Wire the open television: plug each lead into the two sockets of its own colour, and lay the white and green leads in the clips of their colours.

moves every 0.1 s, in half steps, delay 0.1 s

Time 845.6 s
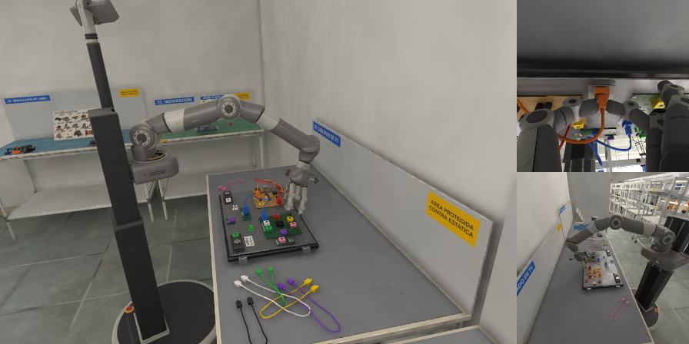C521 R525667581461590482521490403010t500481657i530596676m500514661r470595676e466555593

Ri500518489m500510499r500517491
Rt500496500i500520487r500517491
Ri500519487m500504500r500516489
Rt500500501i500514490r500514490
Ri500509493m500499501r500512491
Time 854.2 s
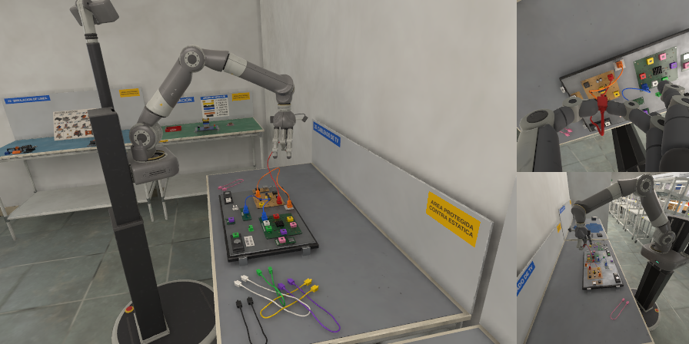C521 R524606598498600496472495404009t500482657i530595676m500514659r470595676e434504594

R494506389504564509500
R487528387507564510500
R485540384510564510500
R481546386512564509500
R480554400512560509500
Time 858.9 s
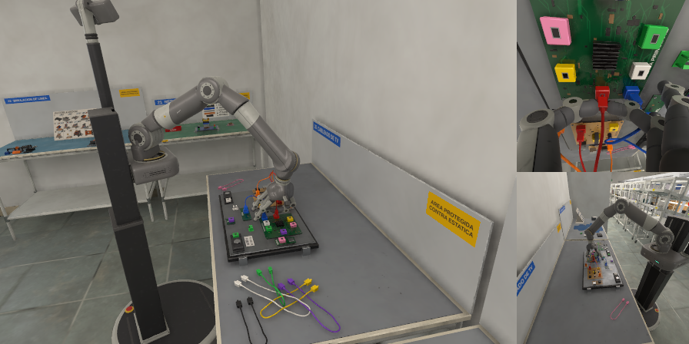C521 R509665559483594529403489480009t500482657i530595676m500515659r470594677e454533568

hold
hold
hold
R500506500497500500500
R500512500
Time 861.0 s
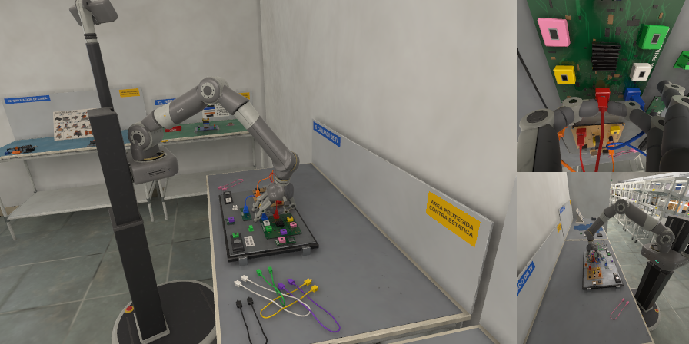C521 R509667559483595527402488482009t500482656i530595676m500515659r470594677e455534569

hold
R500510503
R498500501500500500500e495494494
R500500500
R500500500
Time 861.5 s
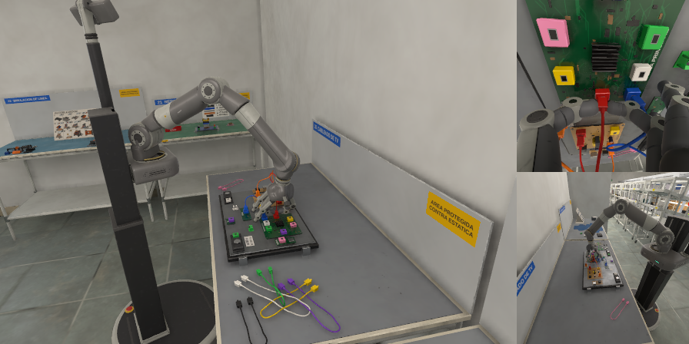C521 R509667559483595527403487481009t500482657i530595676m500515659r470594677e455534569

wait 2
Rt500512494m500480489
Rt500499500m500499500
Rt500498500m500501500
Rt500497500m500502500
Rt500497500m500503500
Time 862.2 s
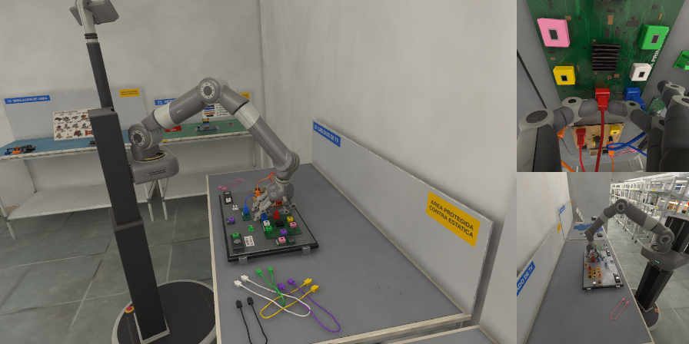C521 R509667559483595527402488481012t500481657i530595676m500516660r470594677e455533568

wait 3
Rm500503501
hold
hold
R498498501m500503501
R497494500500500497500
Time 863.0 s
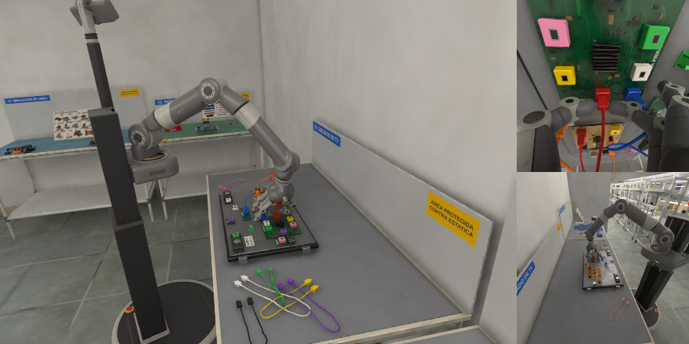C521 R509667559483595527403488481016t500478657i530595676m500517659r470594677e455533568

R499492498m500503501
R499492498502500499500
hold
Ri500513493r500514493
Ri500517491r500517491
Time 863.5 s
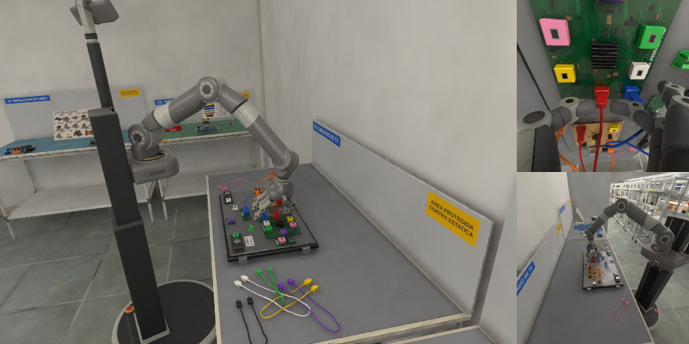C521 R509665559484595528402489481019t500478657i530595676m500520660r470595677e454532568

Ri500521487r500517490
Rt500504501i500520485m500496500r500520485
Rt500505501m500495500
hold
Rt500499500m500495500
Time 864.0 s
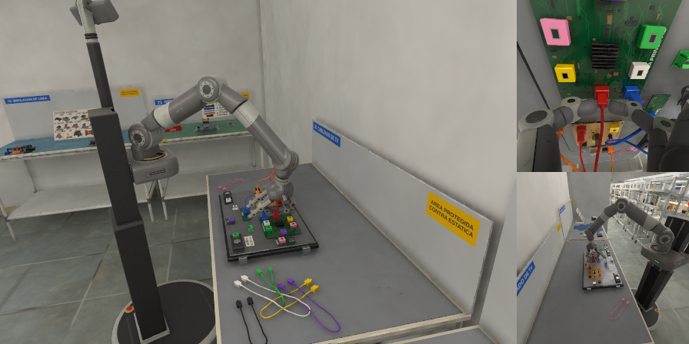C521 R509665559484595528402489481013t500481658i530623658m500517660r470623658e454532568

Rt500503498i500501500m500493497r500500499
Rt500512493i500495504m500480488r500495505
Rt500521487i500493506m500469477r500493506
Rt500523485i500493506m500467474r500492506
Ri500492506m500467475r500492506
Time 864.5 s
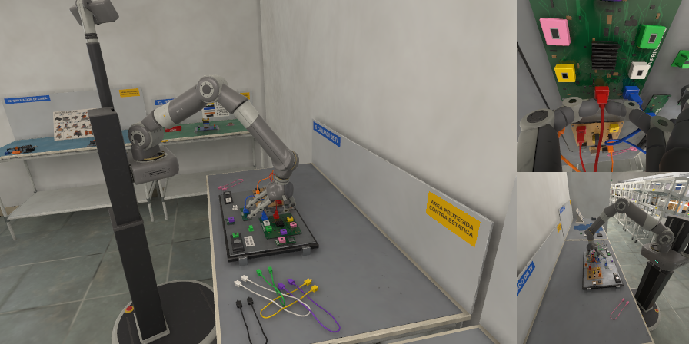C521 R509665559484595528402489481009t500482657i530620661m500514659r470619662e454532568

Ri500492506r500492506
Ri500492506r500492505
Rt500522485i500492505r500492505
Ri500492505r500492505
Ri500492505r500492505
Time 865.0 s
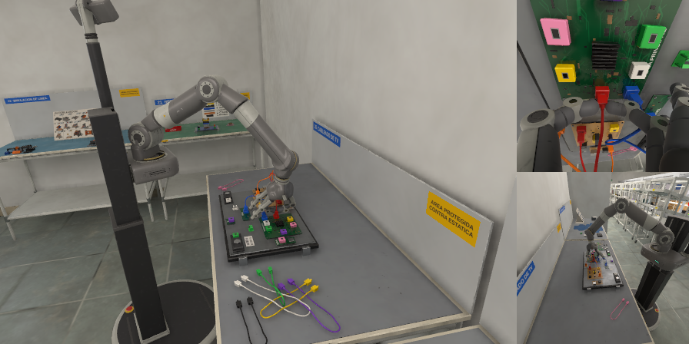C521 R509665559484595528402489481009t500482658i530608669m500514660r470607670e454532568

R500504500i500492505r500492505
R498508501i500493504r500493504
R500514503
R500518503
R498522504
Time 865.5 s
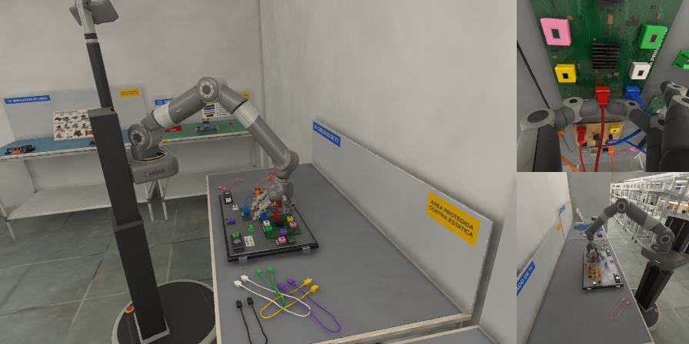C521 R509666559484595527402489481009t500483657i530599675m500515659r470598676e454532568

R498526504
Rt500522486i500498500m500465475
hold
hold
R497512502i500498501
R497502500
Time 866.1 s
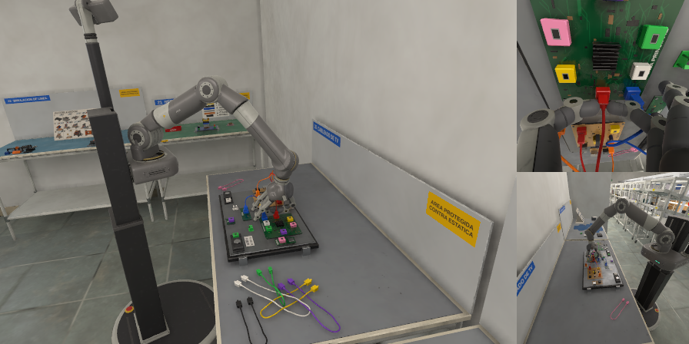C521 R509666559485595527402490481009t500483656i530596675m500516659r470597676e454533568

R498500501
hold
hold
Rt500520487i500503499m500468477r500502498
Rt500509494i500514492m500482489r500513492
Rt500497500i500521488m500501498r500517490
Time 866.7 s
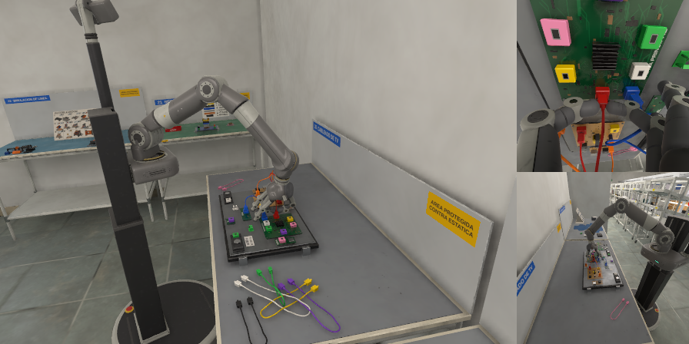C521 R509666559484595528402489481009t500483657i530596676m500515660r470598675e454532568

Rt500492501i500521487m500508501r500516490
Rt500491502i500519487m500510501r500516489
Rt500492501m500510501r500513490
Rt500497500
Ri500502498m500505501
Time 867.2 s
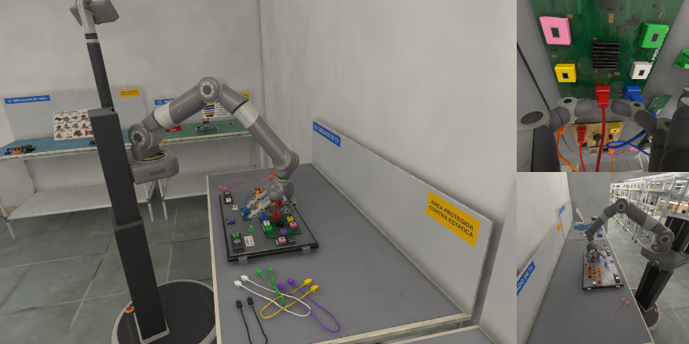C521 R509666559484595528402489481026t500474658i530623659m500523660r470623659e454532568

Rm500504501
Ri500503497
Rm500503501
Rm500502501
hold
R500492493m500501501
R501482484
R503466475500498500500
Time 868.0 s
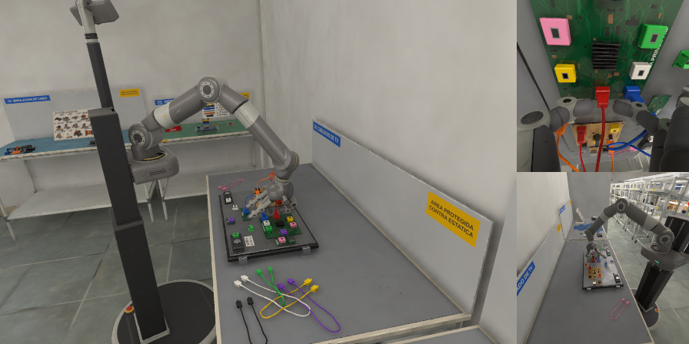C521 R509665559484595528402489481027t500474658i530622659m500525660r470624658e454532568

R505450466499494498500m500499500
R501436459496484495500m500498499
R494424452494472495500
R487422450491456492500
R481428454492442489500m500499500e458448497
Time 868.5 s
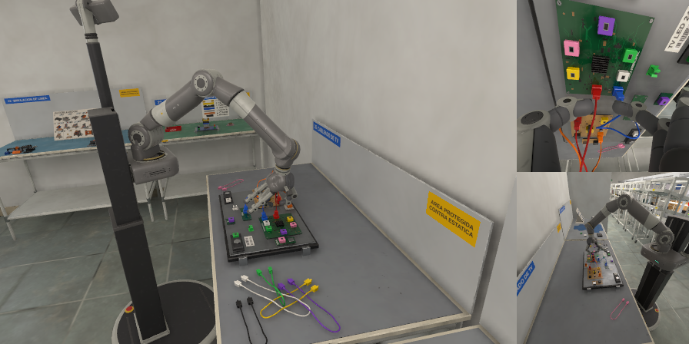C521 R509650548484596523405491469027t500474658i530622659m500524660r470624658e449525567

R473440468492434489500e455446497
R470454483493432490500
R471464495496430491500
R468470501497430492500
R467472503497430492500
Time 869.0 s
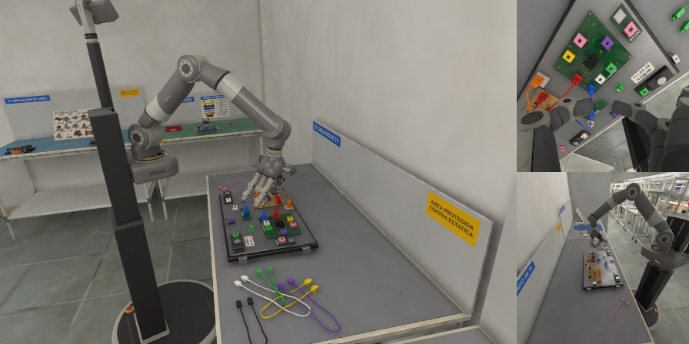C521 R502635540486599506441497420026t500474658i530622659m500523660r470624658e437510567

R468472504498430491500
R468472504501430492500
R467474503501430492500
R466474501502430493500
R467474503505430494500e446472488
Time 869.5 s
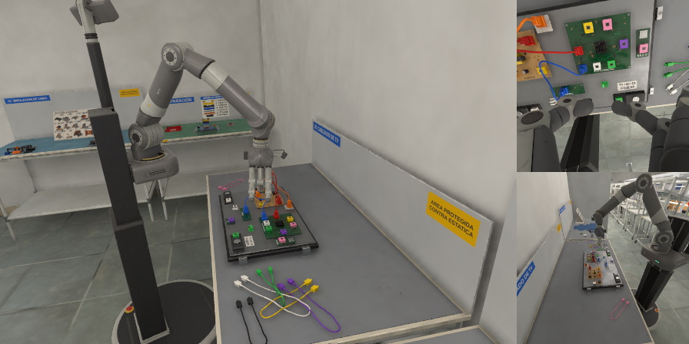C521 R493627541494600498505498400026t500474658i530622659m500523660r470624658e423499569

R469476506505430494500e449478489
R470480507505430496500e455480494
R472482513504430499500
R475488517503430500500
R475492517500430500500
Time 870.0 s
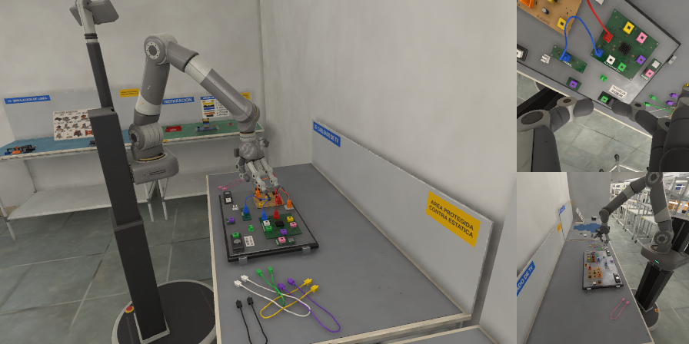C521 R485621543500600500568500426026t500474658i530622659m500523660r470624658e410492567

R476492518500430500500
R476492521501428502500
R477492520501428502500
R477492520500430500500
R474490519500430500500
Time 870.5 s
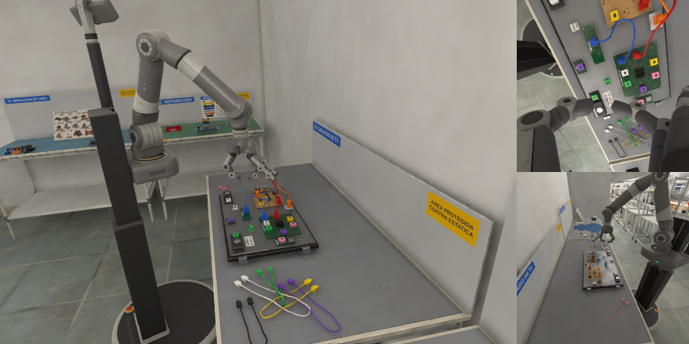C521 R478619548500600500599500487026t500474658i530622659m500523660r470624658e403489569

R474492519501432502500
R479494519501438502500
R485496514500452500500
R489496508500466500500
R494496505500480500500
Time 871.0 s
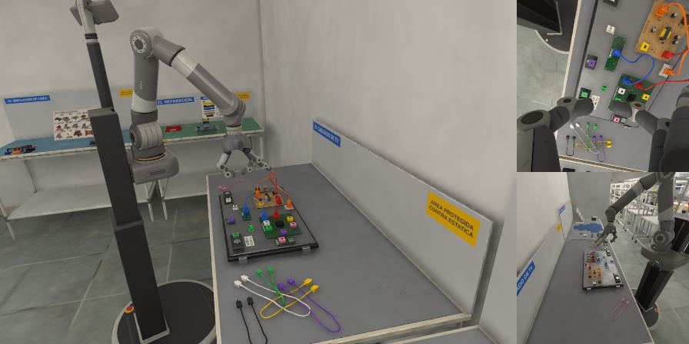C521 R472617553500600500589500545026t500474658i530622659m500523660r470624658e397487572

Re497500492
hold
hold
hold
B500500502
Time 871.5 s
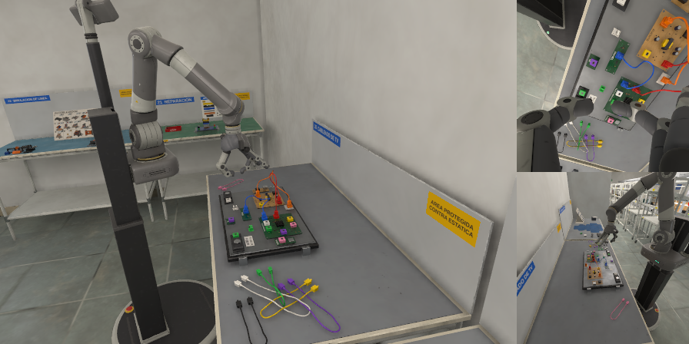C521 R471616554500600500585500553026t500474658i530622659m500523660r470624658e395486572

B500500508
B500500516
B500500526
R500500503 B500500534
B500500542
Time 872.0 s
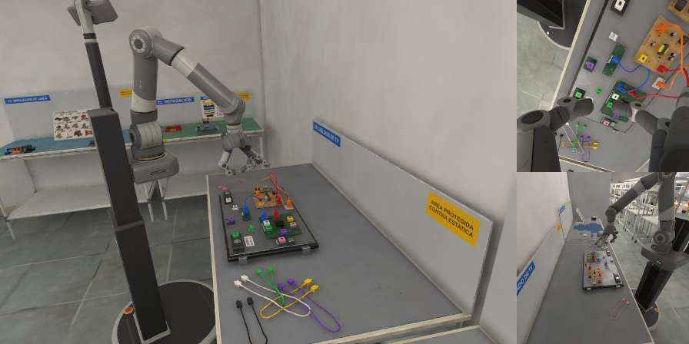C521 R473617559500600500582500557026t500474658i530622659m500523660r470624658e396486574

B500500549
B500500555
R500500503 B500500561
B500500567
B500500572
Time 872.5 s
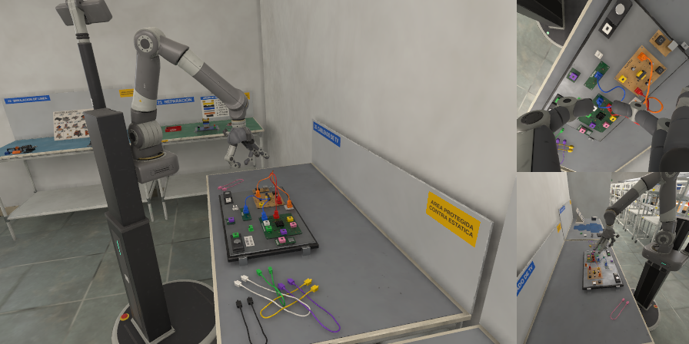C521 R475617582500600500570500572026t500474658i530622659m500523660r470624658e397486581

B500500575
B500500577
B500500579
B500500580
B500500580
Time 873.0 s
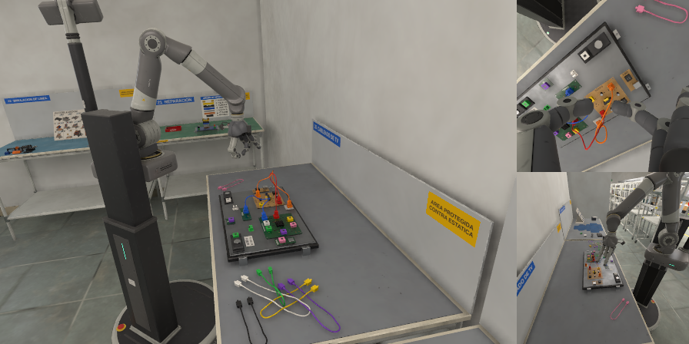C521 R471617616500600500546500589026t500474658i530622659m500523660r470624658e397486593

B500500579
B500500578
B500500575
B500500570
B500500565
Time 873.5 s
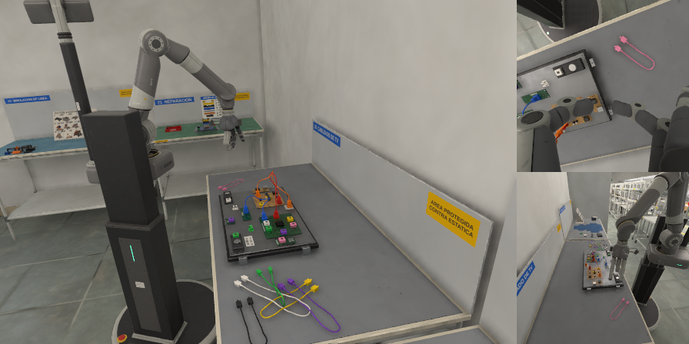C521 R456617648500600500517500598026t500474658i530622659m500523660r470624658e393486604

B500500560
B500500554
B500500548
R502500499 B500500540
B500500532
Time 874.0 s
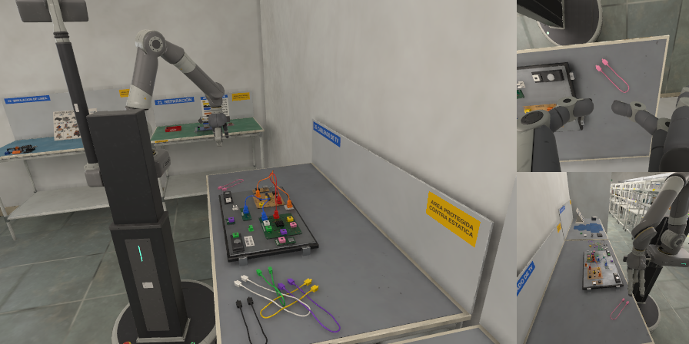C521 R440617668500600500495500600026t500474658i530622659m500523660r470624658e387486611

R502500499498500501500 B500500524
B500500516
R502500499500500500500
B495500501
B484500499
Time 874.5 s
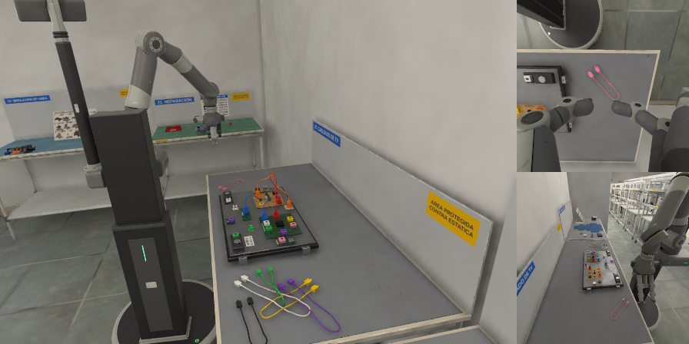C521 R433617675500600499487501599026t500474658i530622659m500523660r470624658e386486613

B471500499
B459500499
B449500499
B443500499
B440500499
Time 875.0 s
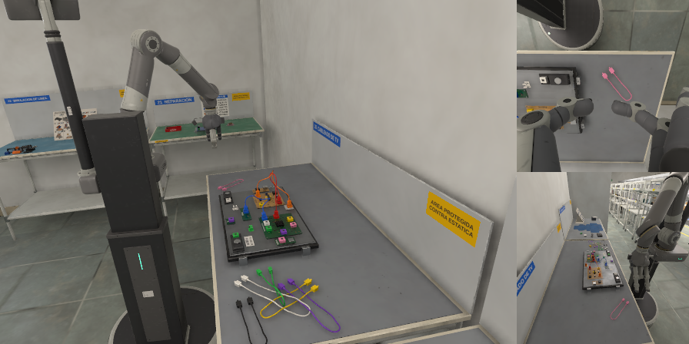C521 R435617657500600499487501599026t500474658i530622659m500523660r470624658e387486595

B439500499
B442500499
B448500499
B455500499
B466500499
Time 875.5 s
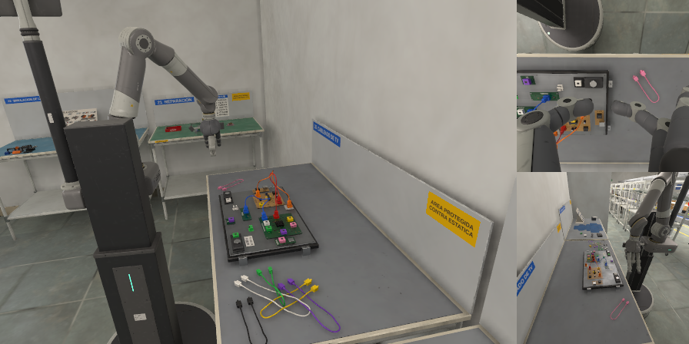C521 R437616624500600500487500599026t500474658i530622659m500523660r470624658e390486563

B479500499
B492500499
B499500497
B501500491
B500500482
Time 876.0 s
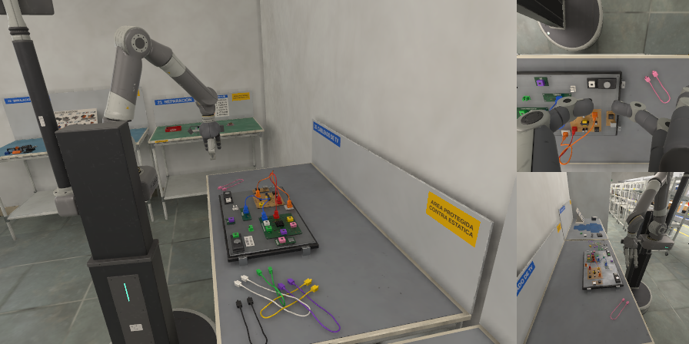C521 R439617614500600500488500599026t500474658i530622659m500523660r470624658e390486553

B500500474
B500500468
B500500462
R502500499 B500500455
B500500449
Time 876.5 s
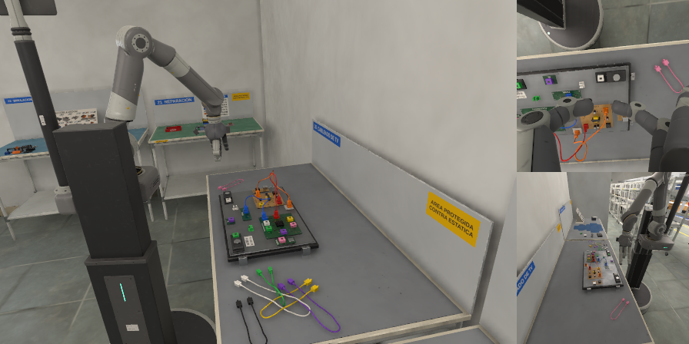C521 R448617605500600500498500600026t500474658i530622659m500523660r470624658e393486550

B500500444
B500500439
B500500434
B500500429
B500500426
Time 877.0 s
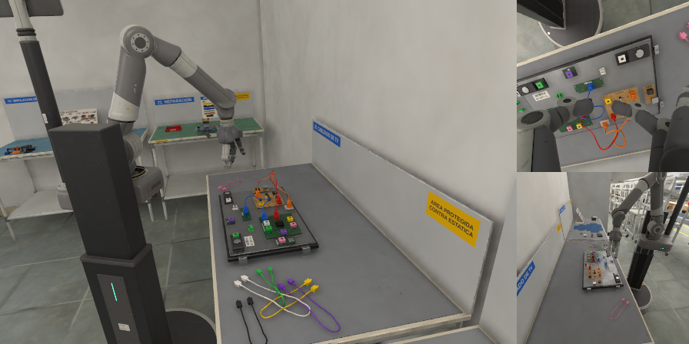C521 R464617584500600500521500598026t500474658i530622659m500523660r470624658e398486542

B500500423
B500500421
B500500419
B500500419
R499500498 B500500418
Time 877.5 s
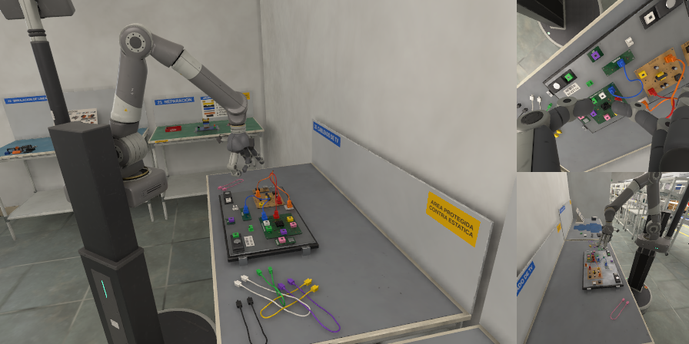C521 R477617552500600500549500587026t500474658i530622659m500523660r470624658e402486531

B500500418
B500500419
B500500421
B500500423
B500500426
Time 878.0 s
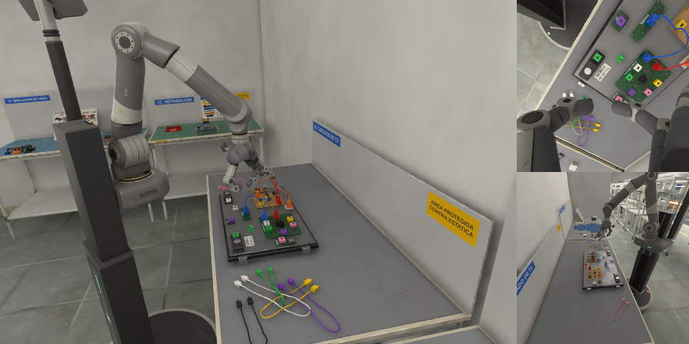C521 R480617515500600500573500568026t500474658i530622659m500523660r470624658e402486519

B500500429
B500500433
B500500437
B500500443
R501500502 B500500449
